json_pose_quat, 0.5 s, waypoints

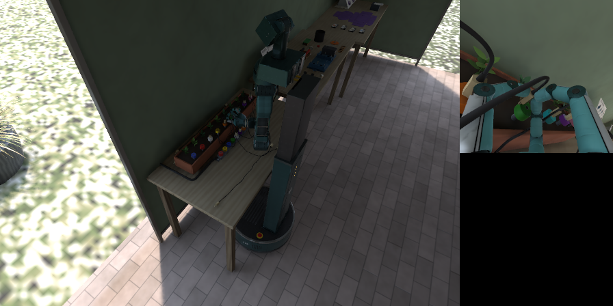R 410 -187 971, 93 -38 -1, -36 -89 26, 6, tips 0 -20 138, 5 3 135, -8 4 135. Base. Camera -397 1081 2154, 37 -57 -73, -85 -53 -1
{"arm": {"position": [0.410, -0.187, 0.971], "rotation": [0.226, 0.710, -0.042, 0.666], "gripper": 0.006, "thumb": [0.000, -0.020, 0.138], "index": [0.005, 0.003, 0.135], "middle": [-0.008, 0.004, 0.135]}, "base": [0.000, 0.000, 0.000]}

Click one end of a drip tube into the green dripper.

{"arm": {"position": [0.410, -0.193, 0.985], "gripper": 0.012, "thumb": [0.000, 0.009, 0.117], "index": [-0.015, -0.009, 0.109], "middle": [0.015, -0.008, 0.109]}, "base": [0.000, 0.000, 0.001]}
